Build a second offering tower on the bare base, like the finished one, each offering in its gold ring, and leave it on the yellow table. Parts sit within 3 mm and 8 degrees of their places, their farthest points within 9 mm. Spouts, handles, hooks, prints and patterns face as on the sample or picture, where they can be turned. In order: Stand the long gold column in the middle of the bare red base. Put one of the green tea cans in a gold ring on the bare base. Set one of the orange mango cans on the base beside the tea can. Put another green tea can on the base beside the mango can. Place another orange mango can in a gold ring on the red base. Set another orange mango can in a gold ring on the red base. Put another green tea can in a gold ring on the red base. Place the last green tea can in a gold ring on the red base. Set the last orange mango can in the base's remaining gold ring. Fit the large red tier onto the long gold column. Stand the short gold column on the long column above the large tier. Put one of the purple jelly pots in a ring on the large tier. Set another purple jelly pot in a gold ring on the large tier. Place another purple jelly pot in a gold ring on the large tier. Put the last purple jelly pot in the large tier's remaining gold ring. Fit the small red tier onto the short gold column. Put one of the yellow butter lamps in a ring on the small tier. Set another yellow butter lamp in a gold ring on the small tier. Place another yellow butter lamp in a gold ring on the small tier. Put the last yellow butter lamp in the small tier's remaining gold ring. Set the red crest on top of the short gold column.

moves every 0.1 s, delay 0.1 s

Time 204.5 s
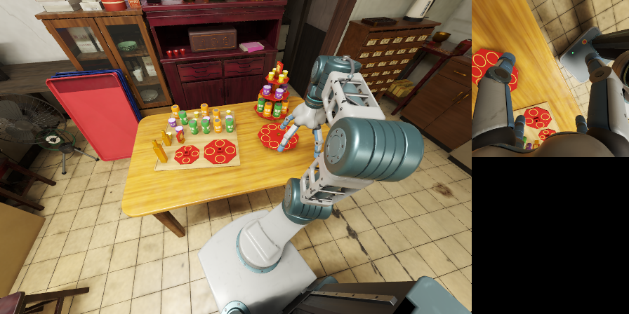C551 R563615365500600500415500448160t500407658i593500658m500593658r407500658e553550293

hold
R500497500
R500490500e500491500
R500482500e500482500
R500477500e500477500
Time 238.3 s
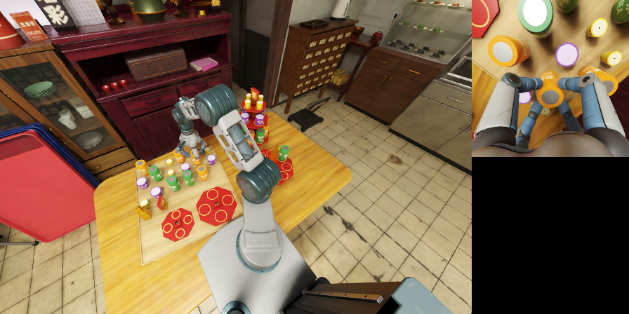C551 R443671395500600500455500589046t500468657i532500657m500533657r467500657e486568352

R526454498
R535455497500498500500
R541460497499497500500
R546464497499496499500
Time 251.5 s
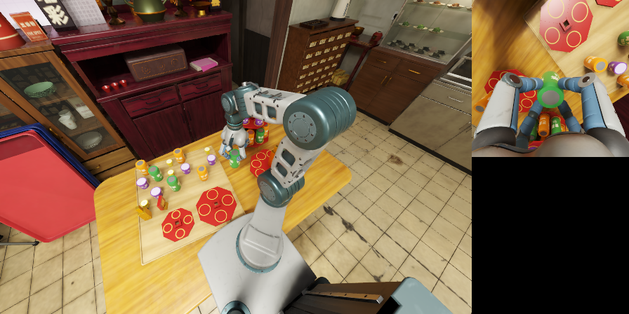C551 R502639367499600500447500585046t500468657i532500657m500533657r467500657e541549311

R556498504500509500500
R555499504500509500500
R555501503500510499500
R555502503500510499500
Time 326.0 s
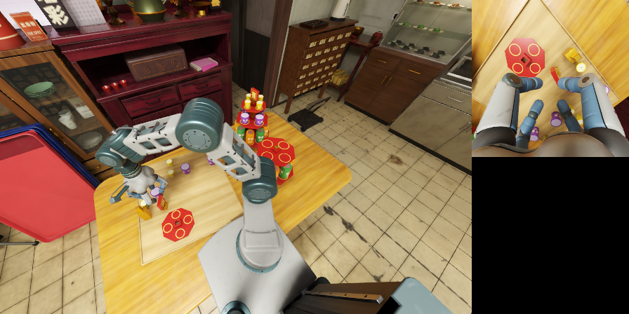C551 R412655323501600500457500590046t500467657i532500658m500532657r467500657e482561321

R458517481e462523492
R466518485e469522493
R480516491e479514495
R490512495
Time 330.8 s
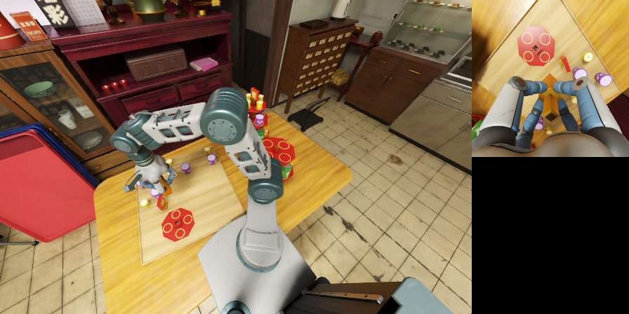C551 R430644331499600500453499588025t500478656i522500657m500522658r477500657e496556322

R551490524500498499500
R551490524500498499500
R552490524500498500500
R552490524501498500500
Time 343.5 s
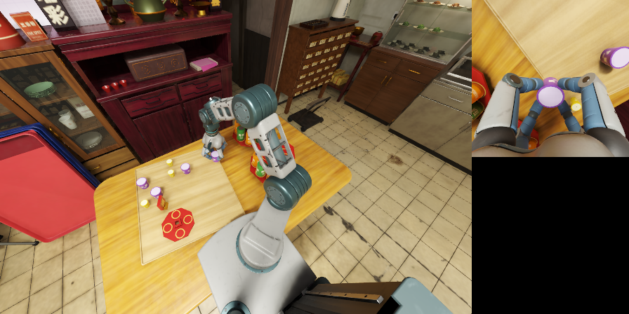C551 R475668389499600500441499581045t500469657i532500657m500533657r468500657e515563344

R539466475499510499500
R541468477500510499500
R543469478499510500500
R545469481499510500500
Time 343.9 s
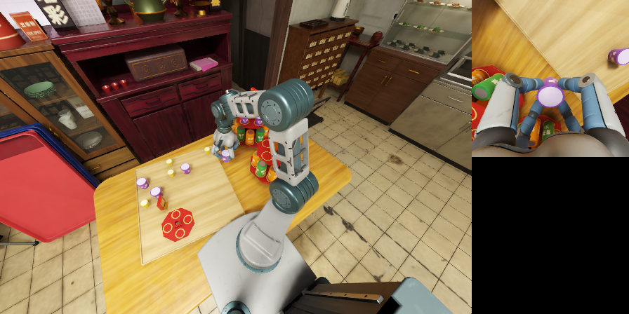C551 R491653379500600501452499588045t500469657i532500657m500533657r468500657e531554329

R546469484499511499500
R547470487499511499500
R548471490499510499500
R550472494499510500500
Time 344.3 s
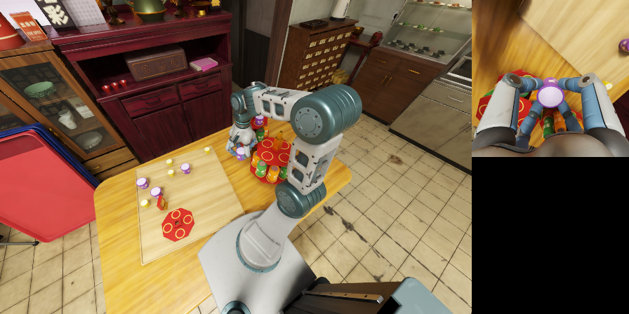C551 R510641372500600501466499594045t500469657i532500657m500533657r468500657e546550314

R549471497499511500500
R549471500500511499500
R549471502500510499500
R549471506500510499500
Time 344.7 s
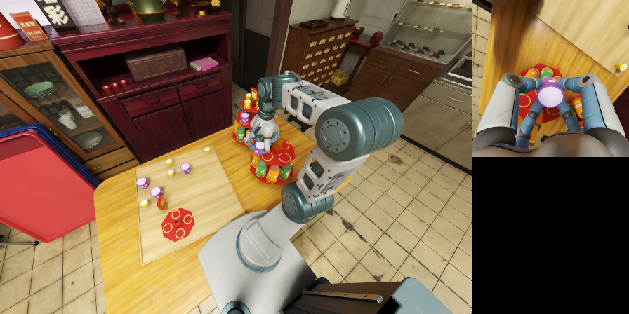C551 R530629370499600500480500598045t500469657i532500657m500533657r468500657e554549303

R549473509499510500500
R548479511499511500500e507500506
R545488513500511499500
R536503511500510499500
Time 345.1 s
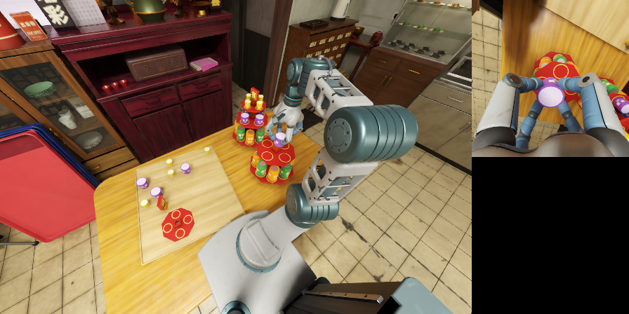C551 R551618373499600500495500600045t500469657i532500657m500533657r468500657e557549302

R525519509500509499500
R513537505500507499500
R505548502501506499500
R500548500501504500500
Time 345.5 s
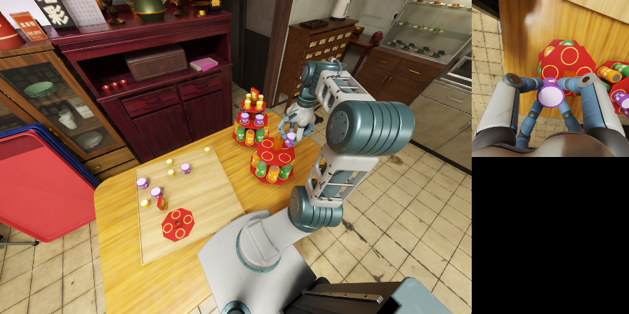C551 R562625377499600499508501600045t500469657i532500657m500533657r468500657e559550306

R500542500
R500530499500501500500
R499518500
R499508500
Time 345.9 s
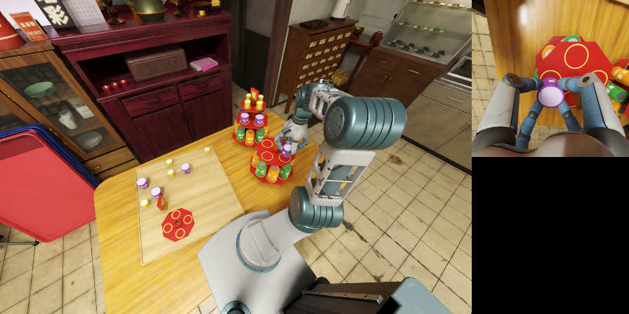C551 R563642377499600499512501599045t500469657i532500657m500533657r468500657e559551310

hold
hold
hold
R499503500
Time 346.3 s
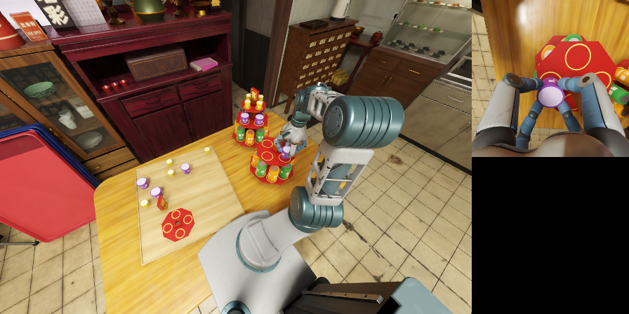C551 R562645377500600500512500599045t500469657i532500657m500533657r468500657e559551311

R499507500
R499508500
R500507500
R500505500
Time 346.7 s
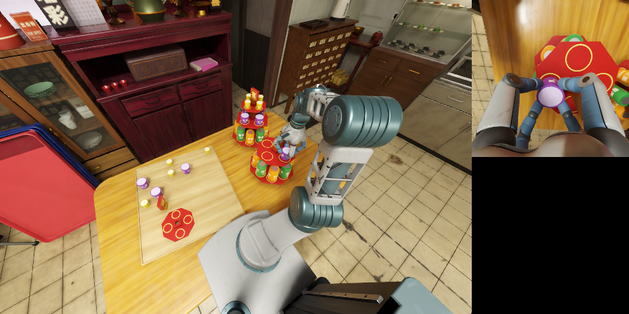C551 R562647377500600500512500599045t500469657i532500657m500533657r468500657e559551312

R500503500t500505498i491500497m500490496r510500496
R500501500t500502499i497500499m500497499r503500499
Rt500499500i501500500m500501500r499500500
Rt500497500i503500500m500503500r497500500
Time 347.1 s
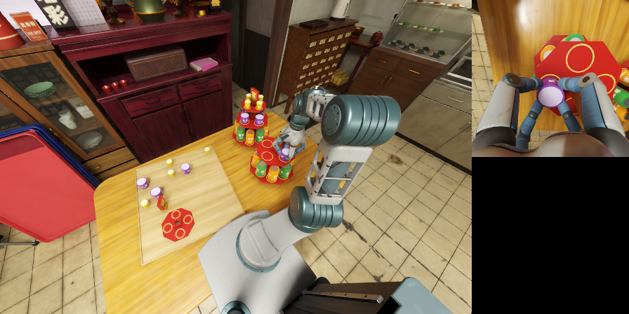C551 R562649377500600500512500599046t500468657i533500657m500533657r467500657e559551313

Rt500495500i505500500m500505500r495500500
Rt500493500i507500500m500506500r493500500
Ri505500500m500504500r495500500
Rr498500500
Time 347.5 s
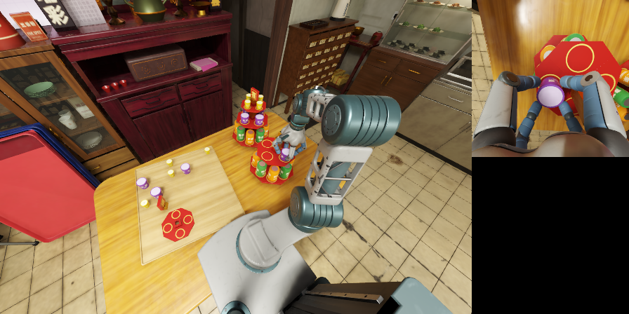C551 R562648377500600500512500599058t500462657i539500657m500539657r461500657e559551313

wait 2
R500496500
R500490500
R500479500
R500469500t500498500i502500500m500503500r498500500
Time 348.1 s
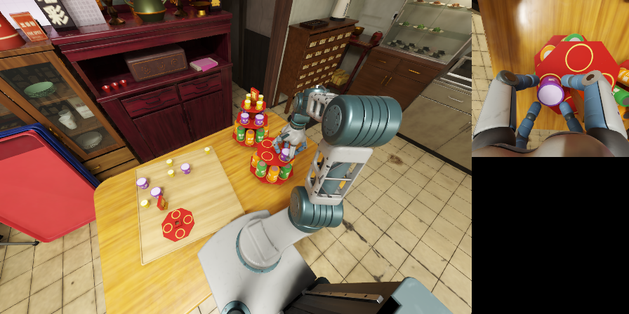C551 R562647377500600500512500599061t500460657i540500657m500540657r460500657e559551312

R500457500e501498485
R499449500i502500500r498500500
R498448499500501500500
R493452500500502500500
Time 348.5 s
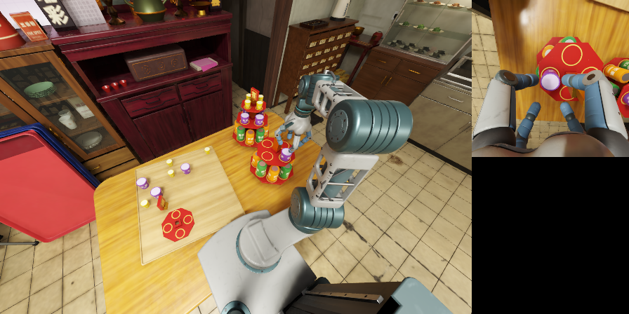C551 R562630377500600500512500599065t500458657i542500657m500542658r458500658e559550307

R482464501
R468477502499502500500
R454491503499502500500
R446501503499502500500
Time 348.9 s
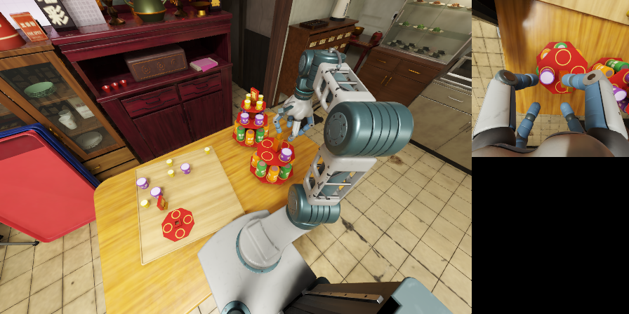C551 R555614377500600500515500599066t500458657i542500657m500543658r458500658e556549305

R444510502500502500500
R444515502500503500500
R445518502
R446520503500502501500
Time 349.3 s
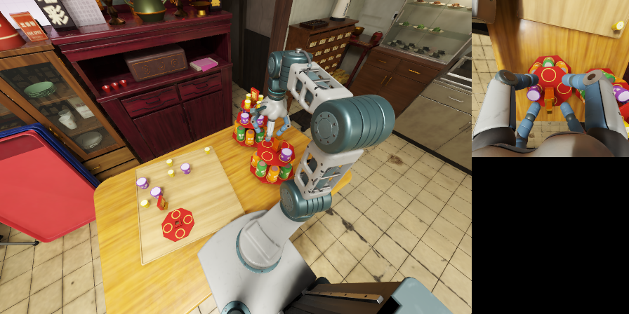C551 R532617378500600500518500598066t500458657i542500657m500543658r458500658e551549309

R447521503500502501500
R447522502500502501500
R447523502500502500500
R448524502501502500500e478505523
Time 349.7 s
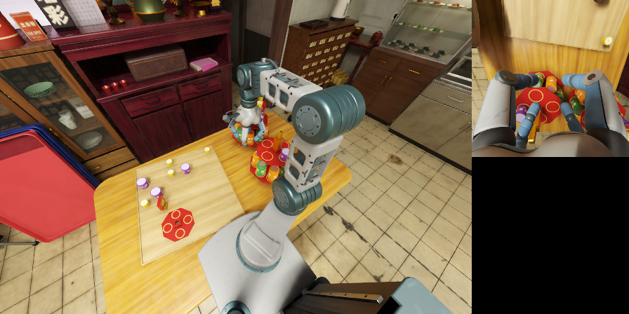C551 R510626379500600500521500598066t500458657i542500657m500543658r458500658e544549317

R448524502501502501500
R449525502500503501500
R448526503
R449527503500502501500
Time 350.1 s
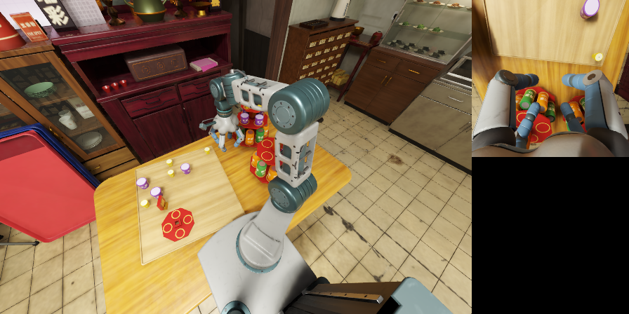C551 R488636380501600500525500597066t500458657i542500657m500543658r458500658e532552327

R450526502501502501500
R450527502501502501500
R450528502501502501500
R451529502500502501500
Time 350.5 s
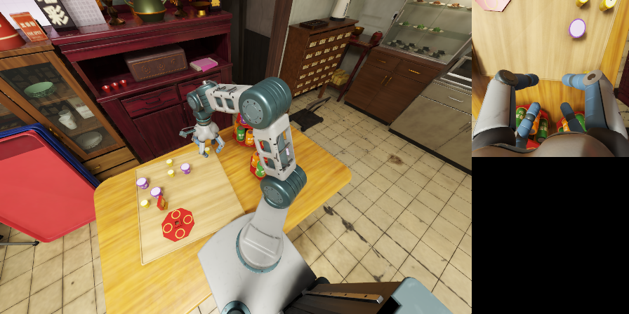C551 R466647380501600500528500596066t500458657i542500657m500543658r458500658e516556336

R452530503500502501500
R452532503501502500500
R454534502501502500500
R457536502
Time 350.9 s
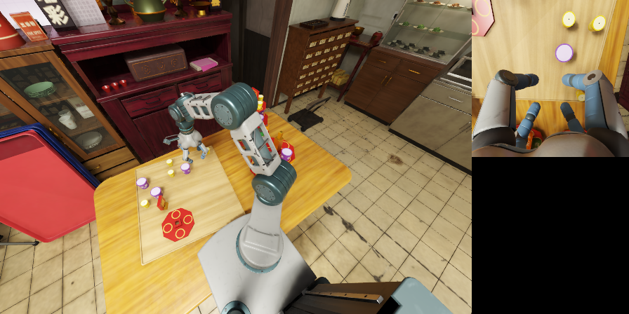C551 R446660381501600499531500595066t500458657i542500657m500543658r458500658e498564343

R465536503
R474533502e476525508
R485525502e486517505
R495516501e494510503
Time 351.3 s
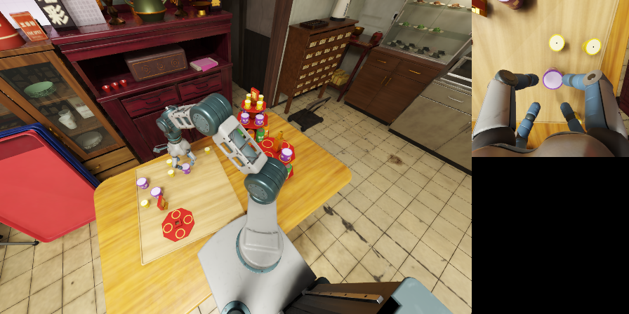C551 R430675381501600500532500595066t500458657i542500657m500543658r458500658e483574347

R499508501e499503501
hold
hold
hold
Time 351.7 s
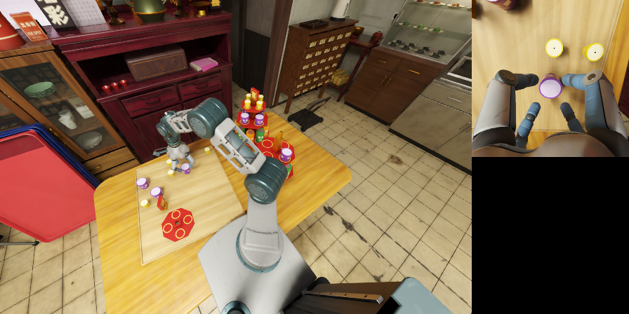C551 R429680382500600500532500595066t500458657i542500657m500543658r458500658e480577348

R501501500500507500500
R500502500500515500500
R500502500500518500500
R500501500500517500500
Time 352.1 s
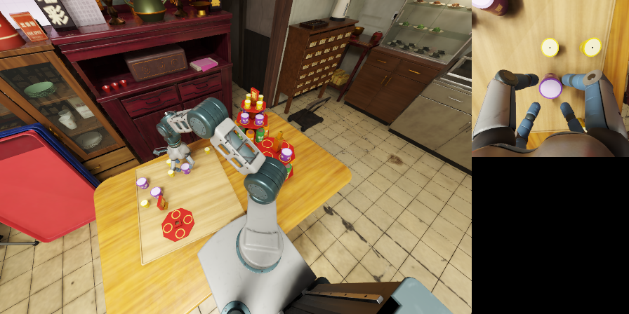C551 R429680382500600500545500590066t500458657i542500657m500543658r458500658e480577348

R500501500500517501500
R500502500500517501500
R500502500500517500500
R500502500500517500500
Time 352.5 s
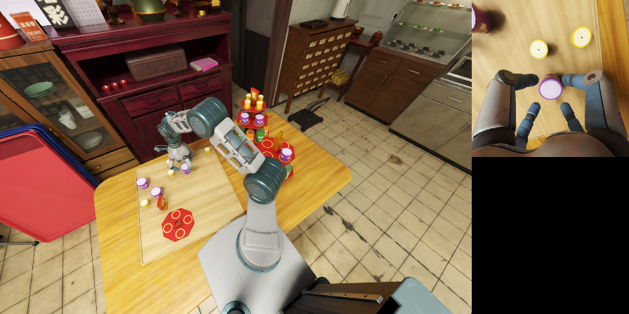C551 R429681382500600500565500576066t500458657i542500657m500543658r458500658e480577348

R500502500500517500500
R500501500500516500500
R500502500500510500500
R500504501
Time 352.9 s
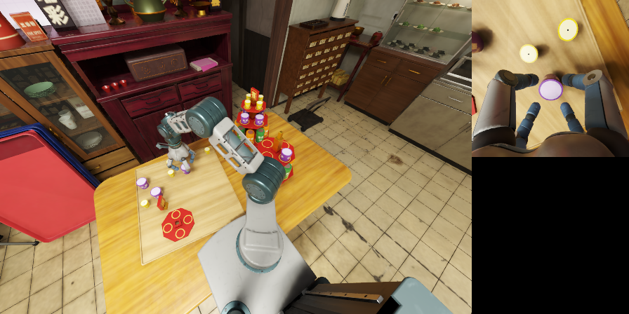C551 R429682382500600500581500558066t500458657i542500657m500543658r458500658e479577349

R501508501
R500512500i499500500m500499500r501500500
R500512499t500503500i494500499m500494499r506500499
R500509500t500499500i499500500m500499500r501500500
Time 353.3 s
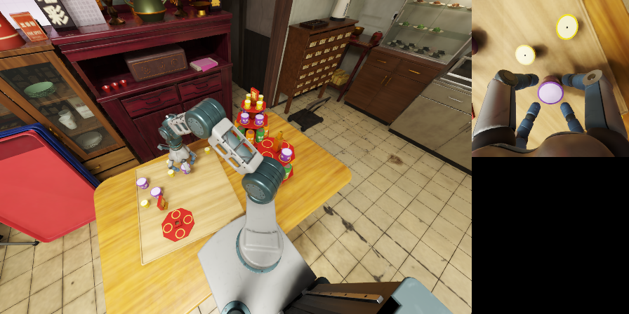C551 R429686382500600500582500557066t500458657i542500657m500542658r458500658e478578349

Rt500503500i495500499m500495499r505500499
Rt500501500i501500500m500501500r499500500
R500500500t500501500
Rt500504501i497500501m500496501r504500501
Rt500504500m500496500r504500500
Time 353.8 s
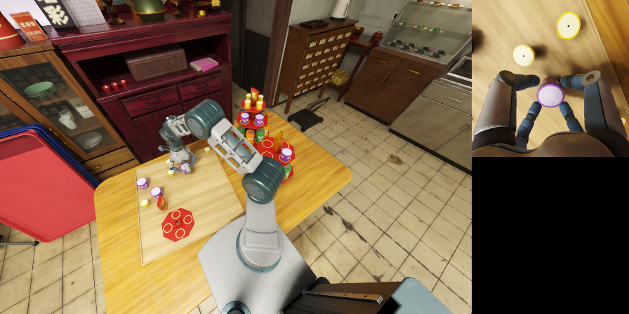C551 R429687382500600500582500557060t500460657i539500657m500540657r461500657e478579350

Rt500505500m500496500r504500500
Rt500505500i495500500m500495500r505500500
Rt500505500i495500500r505500500
Rt500505500i495500500m500495500r505500500
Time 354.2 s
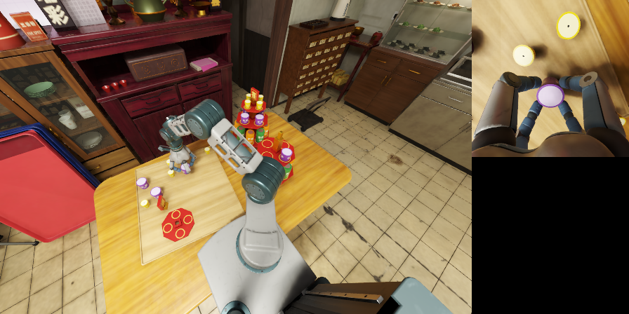C551 R429687382500600500582500558051t500466657i535500658m500535657r465500657e477579350

Rt500502499i497500499m500498499r502500499
Rt500504498i493500497m500493497r507500497
Rt500507497i488500495m500488495r512500495
Rt500508497i487500495m500487495r513500495
Ri488500496m500488496r512500496
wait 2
R500495500
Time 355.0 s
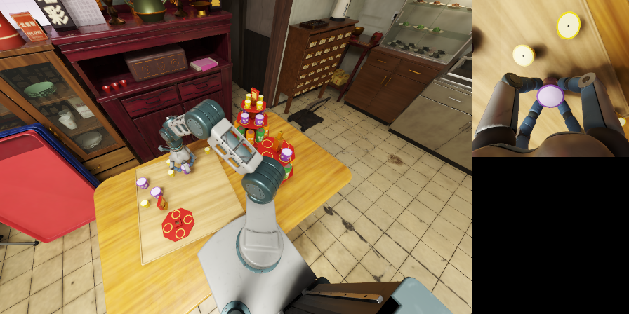C551 R429687382500600500582500557045t500468657i532500657m500532657r468500657e477579350

R502490500
R508481501
R515473502e520486495
R526466504500501500500
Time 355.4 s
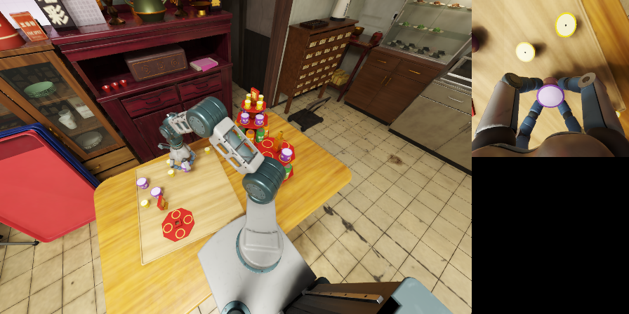C551 R431682382500600500582500558045t500468657i532500657m500532657r468500657e480577349

R536463506500503500500
R542463507500504500500
R545465507499505499500
R547468507499506499500
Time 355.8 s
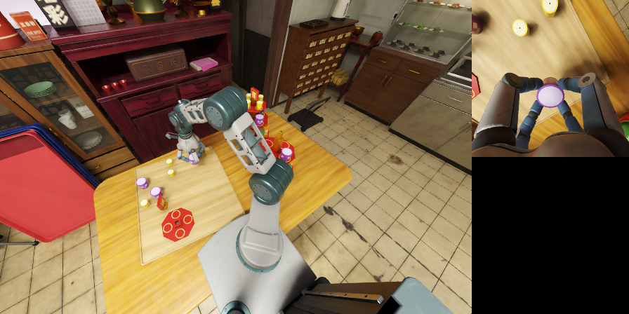C551 R446666385499600501584500554045t500468657i532500657m500532657r468500657e494567346

R548470508499508499500
R549471508500509500500
R549471509500509500500
R550472508500508499500
